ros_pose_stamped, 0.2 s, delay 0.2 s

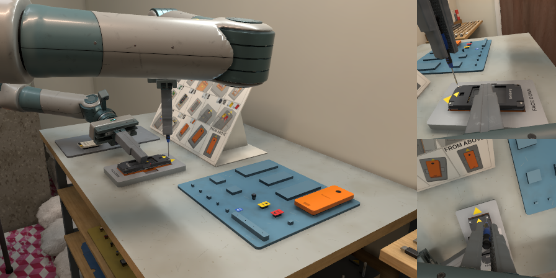R 549 -270 116, 0 1 -100, -79 -61 -1, 12. L 505 -216 40, -27 -90 -33, -96 29 0, 0. Base. Camera -183 -811 402, 82 47 -33, 50 -87 0
right_pose: {position: {x: 0.5493, y: -0.2703, z: 0.1159}, orientation: {x: -0.898, y: 0.440, z: 0.001, w: 0.003}}
right_gripper: {position: 0.0121}
left_pose: {position: {x: 0.5048, y: -0.2160, z: 0.0396}, orientation: {x: 0.487, y: -0.656, z: 0.345, w: 0.462}}
left_gripper: {position: 0.0000}
base: {forward: 0.0000, left: 0.0000, turn_left: 0.000}

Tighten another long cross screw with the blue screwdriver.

right_pose: {position: {x: 0.5480, y: -0.2716, z: 0.1161}, orientation: {x: -0.998, y: -0.060, z: -0.001, w: 0.003}}
right_gripper: {position: 0.0001}
left_pose: {position: {x: 0.5048, y: -0.2160, z: 0.0394}, orientation: {x: 0.487, y: -0.656, z: 0.345, w: 0.462}}
